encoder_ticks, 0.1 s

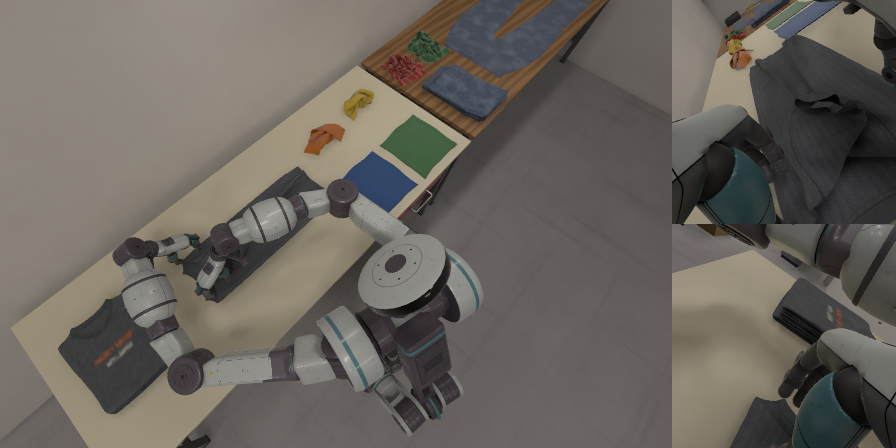R joints 121 -12 -86 75 99 -57 -22, 565 474 870, -2 4 -100, -26 96 4, 56, tips 21 20 153, 29 97 155, 5 96 155. L joints 93 65 -42 75 109 -90 -68, 747 524 867, 1 -4 -100, -26 96 -4, 57, tips 21 -19 153, 30 -96 155, 6 -97 155. Torso joints 289. Base. Camera 43 295 2178, 35 -24 -90, -53 -85 2
3427,1912,1071,2898,3172,1400,1792,56,21,20,153,29,97,155,5,96,155,3105,2782,1571,2899,3287,1029,1272,57,21,-19,153,30,-96,155,6,-97,155,289,0,0,2048

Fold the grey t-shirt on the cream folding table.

3428,1913,1071,2900,3172,1401,1793,57,21,20,153,29,97,155,5,96,155,3106,2782,1571,2897,3286,1028,1271,57,21,-20,153,30,-97,155,6,-97,155,289,0,0,2048
